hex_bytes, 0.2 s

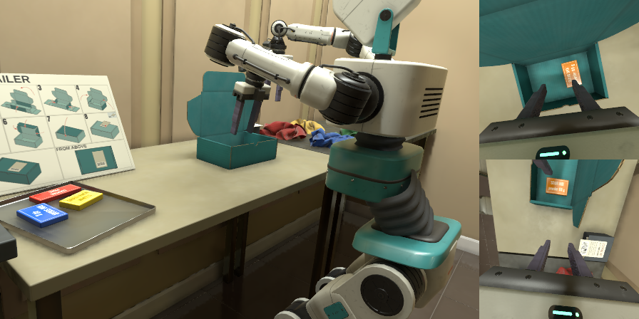R 140 123 1437, -1 100 0, -74 0 68, 46. L 26 225 1227, -16 97 17, 73 0 68, 66. Base. Camera 334, 2 26 97, 100 -8 0

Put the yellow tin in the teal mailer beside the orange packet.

800800800800800800A4C7675B87B67C479790E7B9800800800
